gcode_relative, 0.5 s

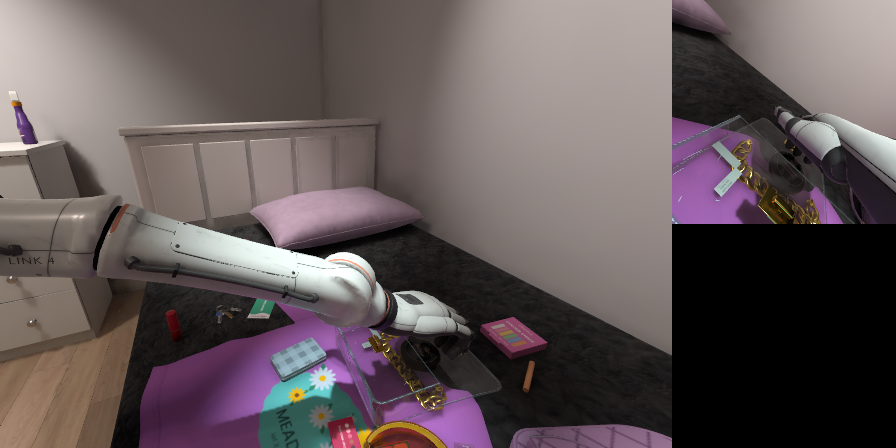R 711 602 20, 12 15 -98, 63 75 20, 0, tips 91 136 113, 33 114 149, 7 118 157, -19 111 150, -45 97 129. Camera 733 102 486, -33 87 -36, 94 34 -2

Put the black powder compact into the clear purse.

G91 G1 X0.0 Y2.0 Z0.3 A1.4 B1.4 C-0.1 S0.0
M100 (middle) -0.1 1.5 0.3
